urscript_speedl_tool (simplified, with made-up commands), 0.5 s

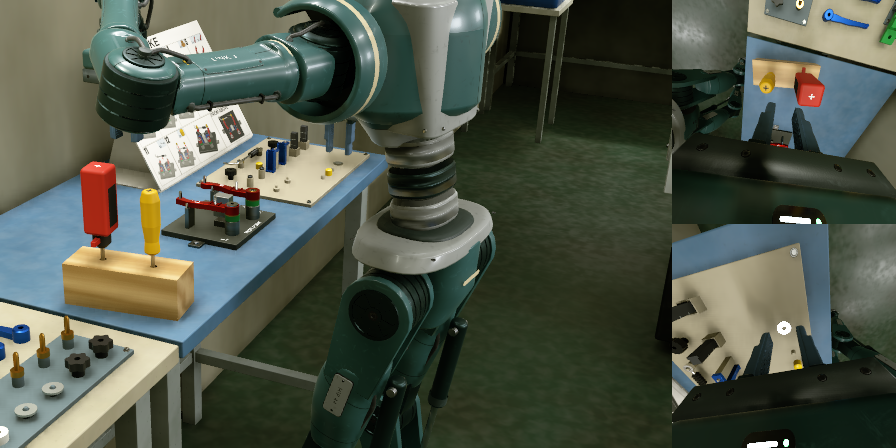R 35 696 2083, 0 100 -1, 93 0 -37, 34. L -293 458 1409, 0 100 0, -93 0 37, 25. Base. Camera 734, 2 39 92, 100 -4 0

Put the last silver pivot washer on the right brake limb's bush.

right: speedl(in_tool([-0.001, 0.000, 0.020, 0.00, 0.00, 0.00]), a=5)
right: rq_move(176)
left: speedl(in_tool([0.000, 0.000, 0.000, 0.00, 0.00, 0.00]), a=5)
left: rq_move(197)
set_base([0.000, 0.000, 0.000])
